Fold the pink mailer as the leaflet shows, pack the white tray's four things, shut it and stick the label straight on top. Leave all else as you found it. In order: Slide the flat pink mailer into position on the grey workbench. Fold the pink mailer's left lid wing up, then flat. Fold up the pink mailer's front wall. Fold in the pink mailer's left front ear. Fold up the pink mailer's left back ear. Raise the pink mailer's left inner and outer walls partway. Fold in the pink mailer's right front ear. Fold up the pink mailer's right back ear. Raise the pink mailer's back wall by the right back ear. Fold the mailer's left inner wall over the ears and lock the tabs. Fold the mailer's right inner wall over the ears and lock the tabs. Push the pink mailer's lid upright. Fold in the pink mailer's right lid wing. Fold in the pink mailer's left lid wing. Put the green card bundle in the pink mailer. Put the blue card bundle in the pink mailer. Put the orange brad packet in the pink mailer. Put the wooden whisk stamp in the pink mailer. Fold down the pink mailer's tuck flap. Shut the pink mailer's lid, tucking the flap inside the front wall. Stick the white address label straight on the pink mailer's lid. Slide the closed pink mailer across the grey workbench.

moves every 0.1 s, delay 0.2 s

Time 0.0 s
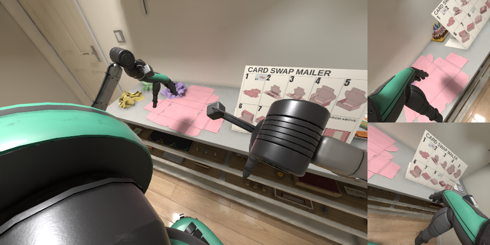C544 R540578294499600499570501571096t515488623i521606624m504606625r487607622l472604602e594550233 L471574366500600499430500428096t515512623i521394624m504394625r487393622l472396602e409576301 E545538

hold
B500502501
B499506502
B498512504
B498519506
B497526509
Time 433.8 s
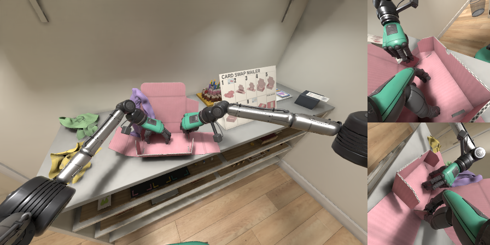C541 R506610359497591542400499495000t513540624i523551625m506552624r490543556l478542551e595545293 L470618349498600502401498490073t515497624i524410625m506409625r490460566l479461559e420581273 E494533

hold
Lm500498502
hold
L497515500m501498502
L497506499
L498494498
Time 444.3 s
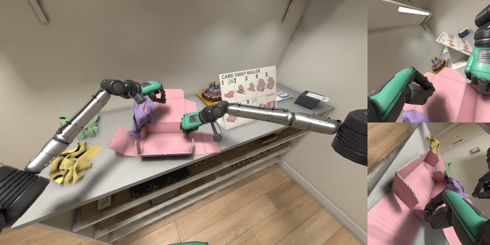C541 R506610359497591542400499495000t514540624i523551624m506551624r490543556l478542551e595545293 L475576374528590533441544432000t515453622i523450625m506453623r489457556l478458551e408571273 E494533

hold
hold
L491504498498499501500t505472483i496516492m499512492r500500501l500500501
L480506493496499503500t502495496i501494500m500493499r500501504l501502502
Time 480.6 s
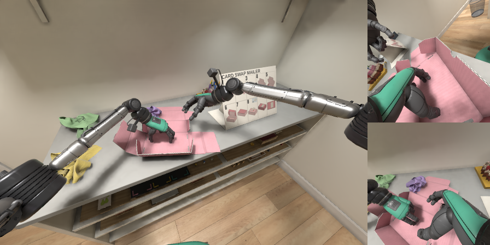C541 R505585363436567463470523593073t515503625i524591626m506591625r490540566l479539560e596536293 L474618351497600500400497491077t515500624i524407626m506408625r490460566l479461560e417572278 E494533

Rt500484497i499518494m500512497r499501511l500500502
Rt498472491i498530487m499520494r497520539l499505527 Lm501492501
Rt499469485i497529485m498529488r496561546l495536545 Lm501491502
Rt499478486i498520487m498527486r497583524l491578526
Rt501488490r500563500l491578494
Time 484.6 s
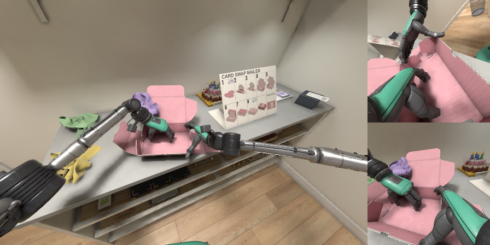C541 R501608342429571504498493600096t514464605i521630607m505629609r486631604l469625583e609554279 L474618351496600501401496490077t515500624i524407626m506408625r490460566l479461560e416572277 E494533

R502502509t501512511i500488510m499489510r502487510l502491510
R503501512498502500500i500488509m499489509r501487510l502491509
R503501513t499511507i500493504m498494504r501493505l501496504
R502503511t498506504m498498500r501491505l500496504 Li500503500
Rt498501499
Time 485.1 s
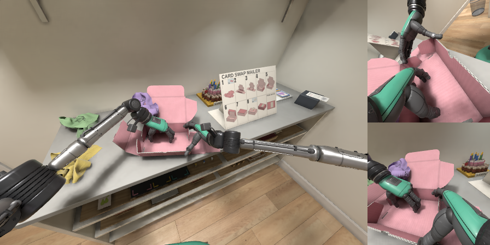C541 R502607345429571504499493600096t517470613i521618617m507620618r486623612l472615594e608553280 L474618351496600501401496490078t515500624i524407626m506408625r490460566l479461560e416572278 E494533

Rt498501500i500498502m497497501r501491505l500495504
Rt498502500i500497502m497496502r502491505l500496503
Rt499503502i500495503m497495503r502490506l500496503
R501505503t499505503i500495503m497495503r502490505l500497502
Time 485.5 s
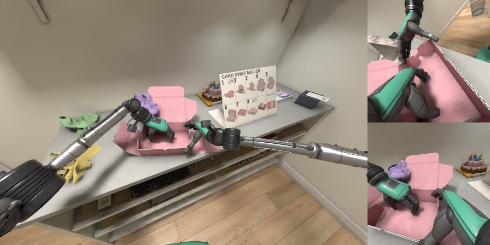C541 R502607346429571505500493600096t517475615i521616618m507619618r486620614l472611597e608553280 L474618351496600501401496490078t515500624i524407625m506407625r490460566l479461560e416572277 E494533

Rt499506503i500495502m497495502r502491505l500497502 Li500503501
Rt499508503i500495502m497495502r502490505l500497502
Rt499508503i500495502m497495502
R500506504t499508503i500496502m496495502r502491504l500498501 Lt500494500i500507500m500500501
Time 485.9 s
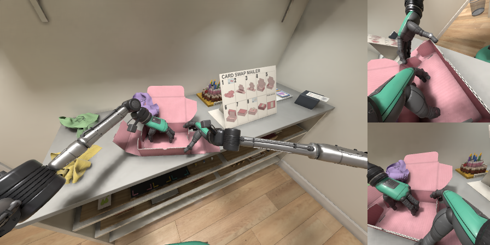C541 R502606346429571505500493600096t516479618i521609621m508614620r486617617l471607600e608553280 L474618351496600501401496490078t515500624i524407625m506407625r490460566l479461560e416572277 E494533

R499507504499501501500t500508502i500496502m496494502r502491503l501498501 Lt500488500i500511500m500510501
R499507505500502501500t500507502i500496502m496494502r502490503 L500513500t500487500i500512500m500512501
Rt499502501i500499501m496496502l500498501 L497502499t500495501i500508501m500508501
Rt499501501i500498502m496494503r502488502l500496503 L495489499t501492500i500507500m500505500r500500499l500500499
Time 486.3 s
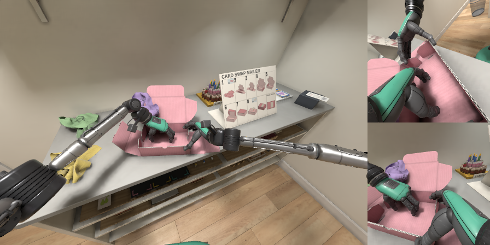C541 R502607346429570507501491600096t516487621i521604623m508610622r485613619l472604602e608554279 L475618351496600501401497490065t515491624i524411625m506412625r490460566l479461560e416572278 E494533

Rt499500500r502488502 L495477500t502477496i499513499m500512498r500500497l501500497
Rt499500501i500499501 L494467500t503461489i498520497m500518495
Rt499499500m496497501 L488466498500500500500t503463487i498521496m500521495r500500497l501500497
Rt499499500i500501500 L477466496500500498500t499519504i501494501m500495502r500500502l500500502
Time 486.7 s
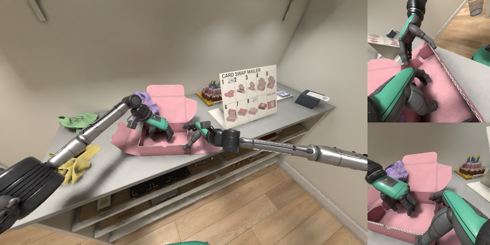C541 R502606346429570508502490600096t516487621i521602625m508607625r485606620l472600604e608554278 L473611350492600499401492490034t516473623i523424625m506424624r490460564l479461558e415568278 E494533

L466465495500501495500r500500502l500500502
L457465495500502492500t498530507
L452470495500502489500r500500501l500500501e474490486
L448477496499502486500
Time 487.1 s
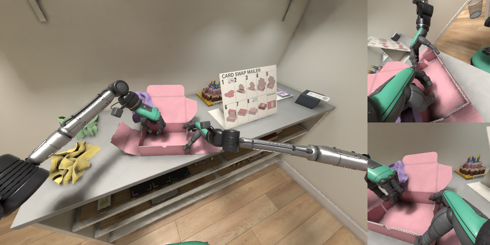C541 R502606346429570508501490600096t515484621i521602626m509607625r485605620l472600605e608555278 L463597348497600500400497491039t516478624i523424625m506424625r490460565l479461559e406565275 E494533

Rt500499500 L444486496500503483500
L442496496500504482500
L441504496500503481500
Ri500502499 L443510495500503482500
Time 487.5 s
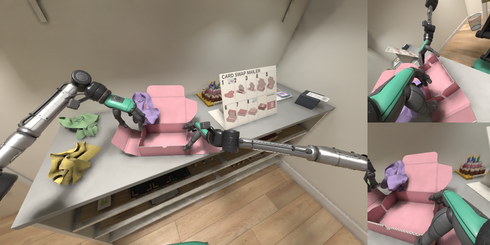C541 R502607347429570508501490600096t515483621i521602626m509607625r485605620l472600605e608555279 L441588346518598501402518495047t515484624i524423625m506423625r490460566l479461559e398564268 E494533

L445515494500503483500
L453517495500503486500
L463516496500502489500
L476511497500502493500
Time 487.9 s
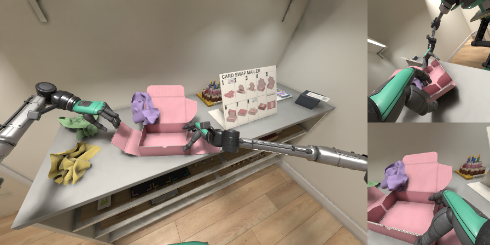C541 R502607346429570508502490600096t515483621i521600626m509607625r485605620l472600605e608555279 L419592344543590500410543499047t515484624i524423625m506423625r490460566l479461559e398562269 E494533

L489506498
hold
L501501501
hold
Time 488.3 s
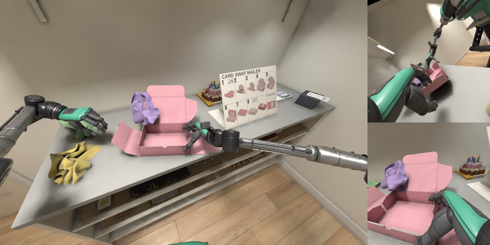C541 R502607346429570508501490600096t516483621i521599626m509607625r485605620l472600605e608555279 L410595343551586500414551501047t515484624i524423625m506423625r490460566l479461559e401557274 E494533

R500506500498501500500i500506498m496498500r502496501l500501500
R500505500500501500500t498498498i500511496m496503498r502503499l500507496
R500504500501500500500t499495497i500514494m496509495r502508497l500512492
Rt500494496i500515492m496509495r502513494l501510493
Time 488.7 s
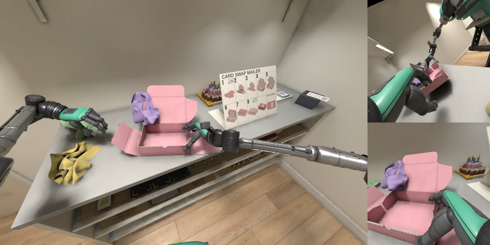C541 R502607346429570509502490599096t516482621i521601626m509607624r485605620l472601604e608555278 L411595343550587500413550501047t515484624i524423625m506423625r490460566l479461559e401557274 E494533

Rt501495497i500513493m495507495r502512494
Rt499497497i500511493m494503497r503509495l500503497
Rr504505497l499504497
R501502501499501500500t497499499i500506496m495498500
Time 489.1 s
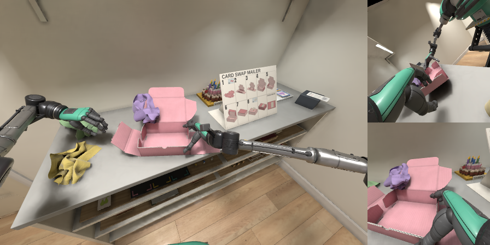C541 R502607346429570509502488599096t517475616i521614620m508621617r485619614l473609599e608556278 L411595343550587500413550501047t515484624i524423625m506423625r490460566l479461559e401557274 E494533

Rt498500499i501504496m494496501r504500500l499504497
R501503500498500500500t498500500m494495502r504499501l499504497
R501504500497500500500m493495502r504498501
R502504500t499501500i500498500m493494502r505497502
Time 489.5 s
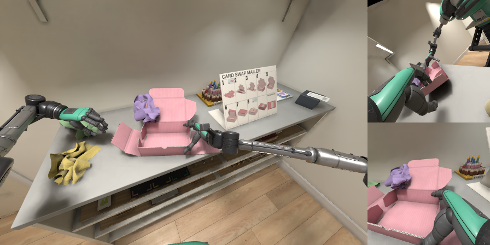C541 R502607346429570509502489599096t515474615i521619617m507622615r486623612l472613596e608556278 L411595343550587500413550501047t515484624i524423625m506423625r490460566l479461559e401557274 E494533

Rt500504502i499493504m496498501r502493504l500496503
Rt500505503i499493504m497498501r501491506
Ri500495503
Rt500505502i500497501l500499501
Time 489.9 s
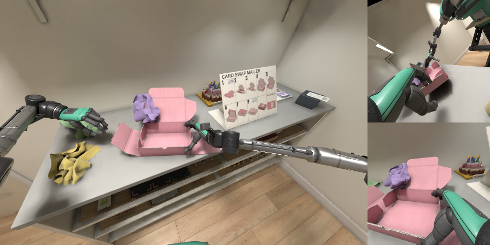C541 R502607346429570508502490599096t515476615i521616618m507621616r486621613l472613596e608555278 L411596343550587500413550501047t515484624i524423625m506423625r490460566l479461559e401557274 E494533

Rt500504502i500498501m497498501r502492504l500499501
R500505500497501501500t500504502l500498501
R500505499496501501500i500499501r502492504l500498501
R500505498496500500500i500499501m496498501r502492504l500499501
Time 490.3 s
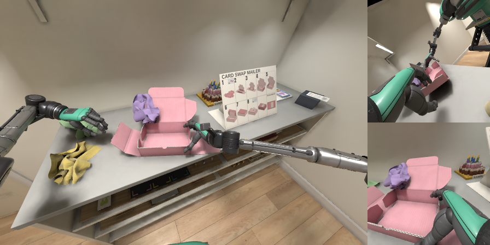C541 R502607346429570508502490599096t515480618i521612620m508619617r486619615l472610598e608555278 L411596343550587500413550501047t515484624i524423625m506423625r490460566l479461559e401557274 E494533

R500505499r502491504l500499501
Rt500499500l500498501
Rm495499501r502491504l500498501
hold
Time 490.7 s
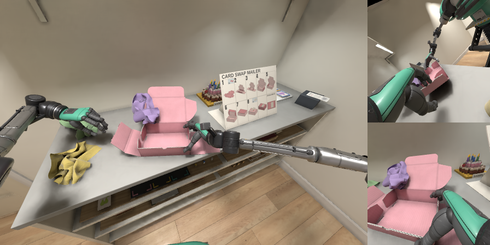C541 R502607345429570507502491600096t515482619i521611621m509618618r486619616l472608600e608555278 L411596343550587500413550501047t515484624i524423625m506423625r490460566l479461559e401557274 E494533

hold
Ri500499500m495498501r502491504l500499501
Rm495499501 L501501500
Rr502491504 L507509501500500498500
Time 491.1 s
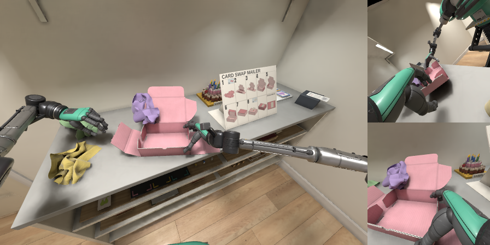C541 R502607345429570508502491600096t515480619i521610621m509617618r486618617l472607600e608555278 L411596343550587500413550501047t515484624i524423625m506423625r490460566l479461559e401557274 E494533

Ri500501500 L515518502500500497500
L519523502
Rt500499499 L518522502500500499500
Rr502491503 L520512502
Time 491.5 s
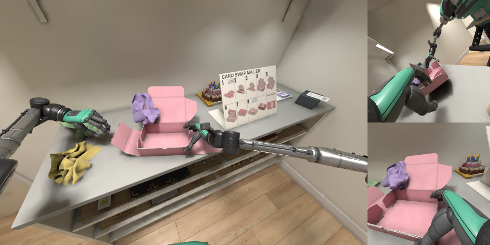C541 R502607345429570508502491600096t515480619i521610621m509617619r486617618l472606601e608555278 L415600343552585499415552501047t515484624i524422625m506423625r490460566l479461559e402561274 E494533

L526499503500500501500
Rt500497499i500507496m495502499r502502496l500510493 L531488503500500502500e492514484
Rt500500501i501500500m495499500r502492503l500500501 L535482502500499503500m500499501
Rt500501501i500498501 L538483502500499504500
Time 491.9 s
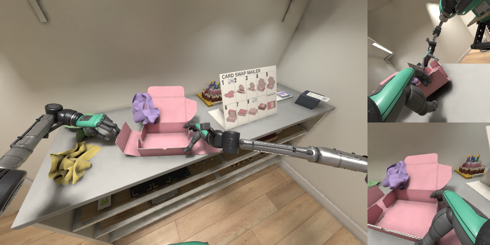C541 R502607345429570508502491600096t515479618i521611621m509617619r485617617l472606601e608555278 L424603344552585500415552501047t515484624i524422625m506423625r490460566l479461559e402567270 E494533

L539488502500500505500
L539495503500500508500
L539500503500500510500
L535505503500500513500
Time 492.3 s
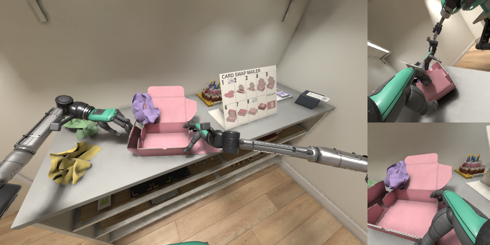C541 R502607345429570508502491600096t515479618i521610621m509616619r485616618l472604602e608555278 L440597345546589500411546501047t515484624i524422625m506422626r490460566l479461559e401571267 E494533

L530508503500500515500
L523510504500500516500m501500500
L517510506500500514500
L514510507500499514500m500497500
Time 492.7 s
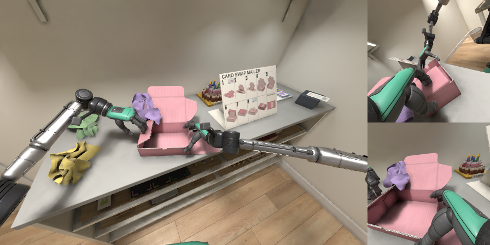C541 R502607345429570508502491600096t515479618i521610622m509616619r485616618l472604602e608555278 L453599346528596500404528501046t515484624i524423625m506424625r490460566l479461559e404570269 E494533

L513511507500499515500m500496501
L511510505500500517500e506490510
L508509502500500519500m500497501
L505509501501500520500
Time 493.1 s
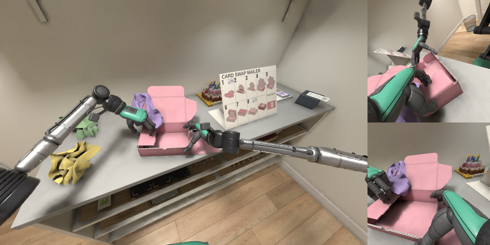C541 R502607345429570508502491600096t515479618i521610622m509616619r485616618l472604602e608555278 L458603348507600500400507500047t515484624i524422625m507423625r490460566l479461559e407568274 E494533

L504511501501500520500
L503513501500500520500t500498500
L503512500500500520500t500497500m500501500
L502508500500500513500t500495500i500502500m500502500
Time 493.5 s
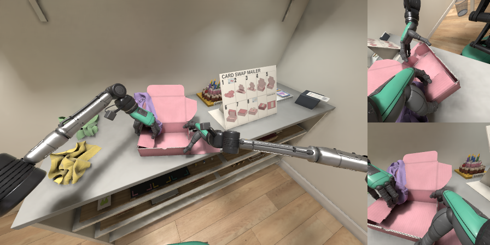C541 R502607345429570508502491600096t515479618i521610622m509616619r485616618l472604602e608555278 L459607348479598500402479500050t515486624i524422625m507420625r490460566l479461559e411564278 E494533

Lt500489499i500505500m499505499r500500498l500500498
L500501501500500501500t501482497i499507499m499507498r500500497
Lt501481497i499508499m499508498r500500497l501500497
Lt501484498m500506499r500500497
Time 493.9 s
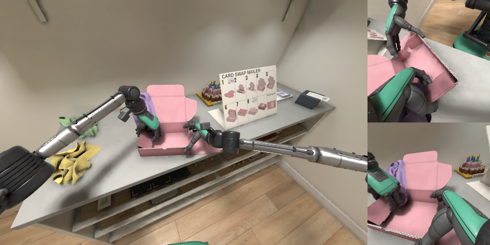C541 R502607345429570508502491600096t515479618i521610622m509616619r485616618l472604602e608555278 L458609348464593500407464500048t515486624i524423626m506422625r490460565l479461558e413563280 E494533

Lt500486498i500506499m500504500r500500497l501499498
Lt500486498i500505499m500503500r500500497l501499498
Lt500488498r500500497l500500498
Lt500490499i500502500m500501500l500500498
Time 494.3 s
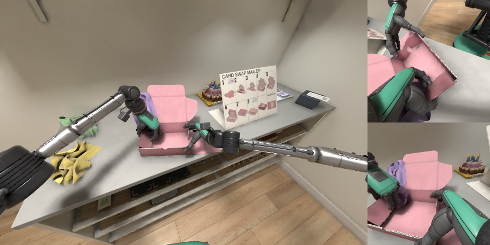C541 R502607345429571508502491600096t515479618i521610622m509616619r485616618l472604602e609555278 L458609348464593500407464500036t516480624i523429625m506429624r490460561l479460555e413563280 E494533

Lt500492499m500499500r500499498l500500498
Lt500494500i500500501m500498501l500499499
Lt500495500r499498500l500499500
Lr499499502l500500502
Lr500500503
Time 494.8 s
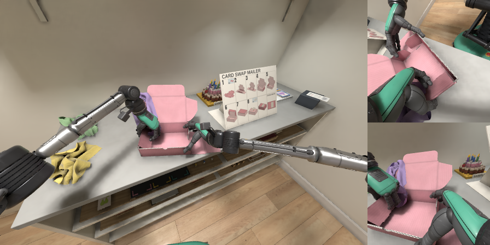C541 R502607345429570508502491600096t515479618i521610622m509616619r485616618l472604602e608555278 L458609348464593500407464500037t516482625i523430625m506429624r491459558l479460553e413563280 E494533

Lt500494499r500501503l500501503
Lt500495499r500501503
Li500499500l501500502
Lr500500502
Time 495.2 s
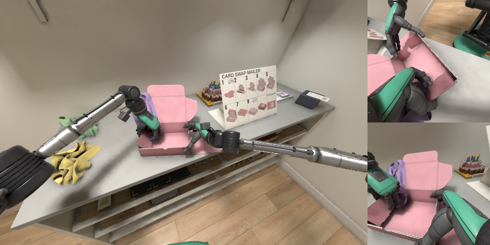C541 R502607345429570508502491600096t515479618i521610622m509616619r485616618l472604602e608555278 L458609348464593500407464500038t516482625i523430625m506429625r490459561l478460556e413563280 E494533

Lm500499500l500500501
Lr500500501
Lr500500501l500500501
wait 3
Lt499495500
hold
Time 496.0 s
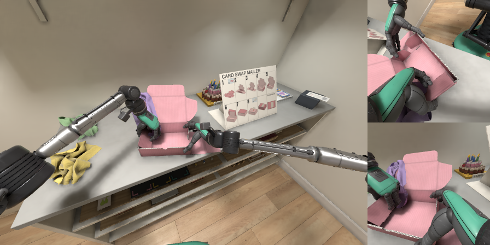C541 R502607345429570508502491600096t515479618i521610622m509616619r485616618l472604602e608555278 L458609348464593500407464500039t515483625i523429625m506428625r490459564l479460558e413563280 E494533

hold
L499502500500501499500t500485498i500504499m500504499
L496504500500501498500t502471493i499512497m500511497r500500498l500500499
L494505501t504458485i498519495m500517494r500500497l500500498
L494506501500500498500t504457482i498520494m500517494
Rt500497498i500508495m495502499r503503496l500511491 L494508500t504460482i498518494m499514494r500500497l501499498
L494509500499500498500t504462483i498517494m499513495l501499498
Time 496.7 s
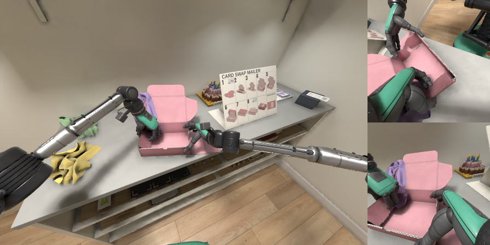C541 R502607345429570508502491600096t515479618i521610622m509616619r485616618l472604602e608555278 L456610349466594501406465501022t516473623i523436624m506437622r490459562l478460557e411564279 E494533

L496510500499500497500t504464483i498517494m499514495r500500497l501499498
Rt500498499m497500500l499504497 L497511501499500496500t504464483i499518494m500515495l500500498
Rm496499501r503500500l499503497 L498511501499501495500t504464483i499517494r500499497l500500498
Rr504499500l499503497 L498511501499501494500i498517493m499514494l500500498
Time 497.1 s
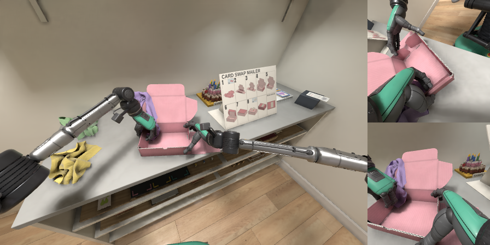C541 R502608345429570507502492600096t515476616i521617617m508620617r485620614l473612596e608555279 L455611349469595501405469500012t516467622i522440624m506439622r490459559l479459554e410565278 E494533

Rm495498501r504499501 L499510500499500496500t504463482i498516494m499514494l500499498
Rr504499501
Rm494498501 Li498516493m500514494r499499499
Rm493497501r505498501 Lt504462481i497517493m499514494
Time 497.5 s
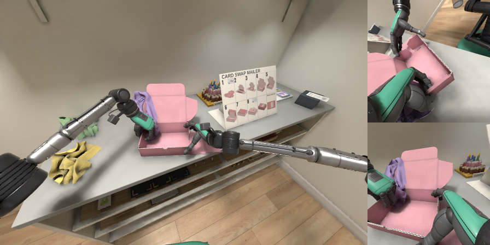C541 R502608345429570507502492600096t515475616i521618617m509620617r486620614l472613596e608555279 L455611349476597501403476501009t516466622i523442624m506442622r490459557l478459551e409566277 E494533

L499509500
Rm492497501
L499508501499500497500t505461480i497517493m499515493r500499500
Rm491497501r506498501 L498507501499500492500
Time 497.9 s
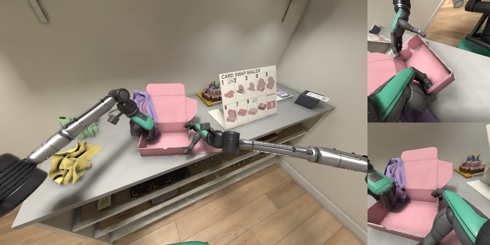C541 R502607345429570507502492600096t515475616i521618617m508619617r486620614l472613596e608555279 L454611349476597501403476501008t516466623i523443624m506443622r490458556l478458551e409566277 E494533

L497506500499500489500
Rm490497501 L498505500499500488500t504461480i498518492m496516492
Rr507498500 L498504500499500488500
Rm489497501 L499503500499500487500
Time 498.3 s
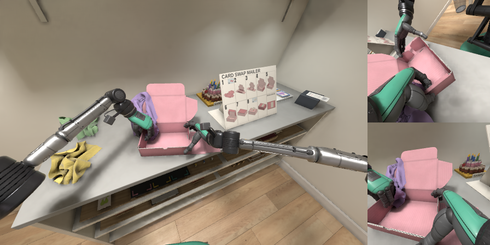C541 R502607345429570507502492600096t515475616i521618617m508619618r486619614l472613596e608555279 L454611349487599501401487501007t517464623i523442625m509443623r490457556l478458551e408567275 E494533

R500497502 L500503500499500493500
R500485502m488498501r508498501 L501503500499500503500
R500475501m489498500 L502503500499500507500
R500470501r509497501e504482501
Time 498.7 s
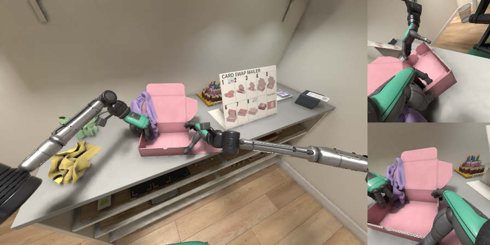C541 R502606345430571507502492600096t515475616i521618617m504617619r486620613l472613596e609553278 L454611348498600501400498500006t517464623i527443625m501443623r490457556l478458551e407568273 E494533

R500478500m498502499r503498501e503486501 L501503500500500501500
R500489501m501503499r500499500
Rm502504499r499500500
Rm503503499
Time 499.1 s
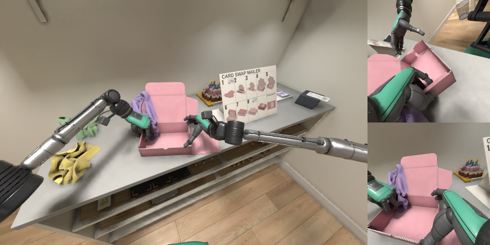C541 R502596345429570506502493600096t515475616i521618617m500615619r489619614l472613596e610548279 L454611348493600501400493501005t517464623i527443625m501444623r490457556l478458551e407568274 E494533

hold
Rm502500500
Rm501500500
R500501499
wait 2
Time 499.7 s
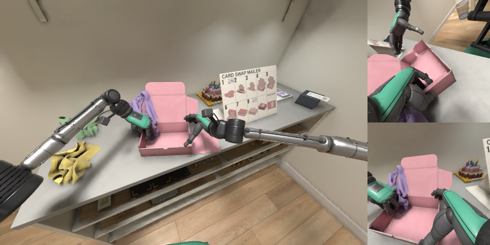C541 R502596345429570506502493600096t515475616i521618617m504619618r488619614l472613596e610548279 L454611348493600501400493501005t517464623i527443625m501444623r490457556l478458551e407568274 E494533

Rt500501500m500499500r500499500l499500500
Rt500506503i500496503m500494503r500495503l500488508
hold
Ri500495503m500496503r500496503
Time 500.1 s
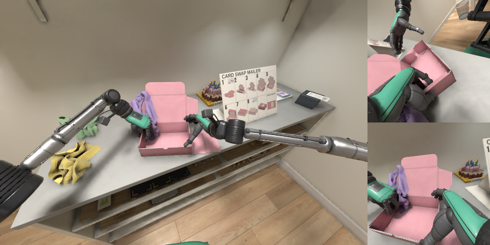C541 R502596345429570506502493600096t515477617i521617617m504617619r488617615l472609599e610548278 L454611348493600501400493501005t517464623i527443625m501444623r490457556l478458551e407568274 E494533

Ri500494503m500496503r500496503l499497502
Rt500501501i500495503m500496503r500496503l499495502
Rt500502501i500496503m500495503r500495503l500495502
Rt500504502i500496502m500495502r500494502l500498501
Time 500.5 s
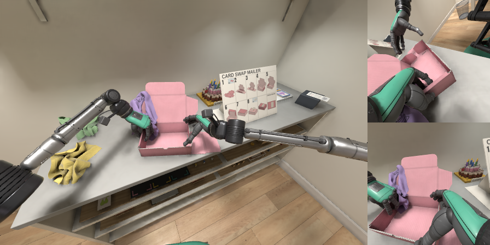C541 R502596345429570506502493600096t515481619i521610622m504611623r488612619l472597606e610548279 L454611348493600501400493501005t517464623i527443625m501444623r490457556l478458551e407568274 E494533

Rt500505503i500494503m500494502r500494502l500497501
Ri500495502m500495500r500495501l500492502
Rt500504502m500495500r500494500l500491502
Rt500506502i500498501m500495500l500493501
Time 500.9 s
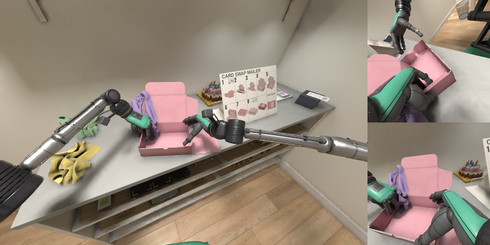C541 R502596345429570506502493600096t515486622i521604625m504604625r488605622l472590609e610548279 L454611348493600501400493501005t517464623i527443625m501444623r490457556l478458551e407568274 E494533

Ri500495500m500495500r500495500l500495500
Rt500504501i500496500m500495500r499495500l500496500
Rt500505501i500496500m500495500r499494500l500496500
Rt500505500i500495500m500495500r500495500l500496500
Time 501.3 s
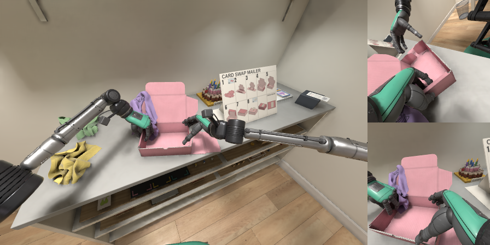C541 R502596345429570506502493600091t515492624i521599625m504597625r488598621l472581609e610548279 L454611348493600501400493501005t517464623i527443625m501444623r490457556l478458551e407568274 E494533

Rt500504500i500495500m500495500r500494500l500496500
Rt500504500i500495500m500495500r500494500l500496500
Rt500504500i500495500m500495500r500495500l500496500
Rt500504500i500495500m500495500r500495500l500496500
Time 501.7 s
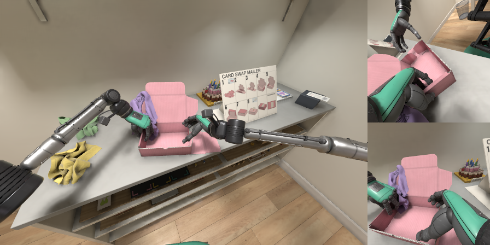C541 R502596345429570506502493600079t515498625i521593625m504591625r487590621l472576609e610548279 L454611348493600501400493501005t517464623i527443625m501444623r490457556l478458551e407568274 E494533

Rt500504500i500495500m500495500r500495500l500496500
Rt500504500i500495500m500495500r500495500l500495500
Rt500504500i500495500m500495500r500495500l500495500
Rt500504500i500495500m500495500r500495500l500495500
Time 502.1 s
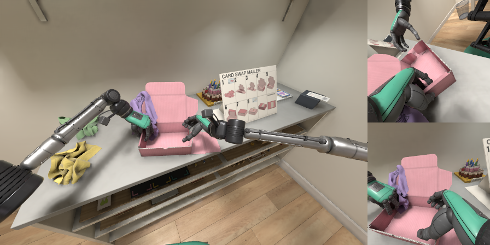C541 R502596345429570506502493600067t515503625i521586625m504585625r487584621l472571609e610548279 L454611348493600501400493501005t517464623i527443625m501444623r490457556l478458551e407568274 E494533

Rt500504500i500495500m500495500r500495500l501494500
Rt500504500i500495500m500495500r500495500l501494500
Rt500505500i500495500m500495500r500495500l500494500
Rt500505500i500495500m500495500r500495500l500494500
